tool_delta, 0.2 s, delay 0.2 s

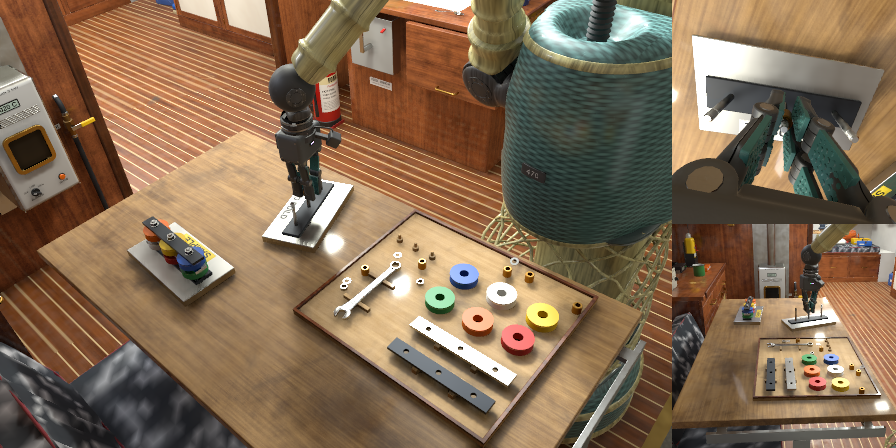R -128 726 985, -1 100 0, -50 0 -86, 11. Camera 1653, -6 64 76, 100 9 0

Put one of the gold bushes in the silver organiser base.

R500500510500500500497
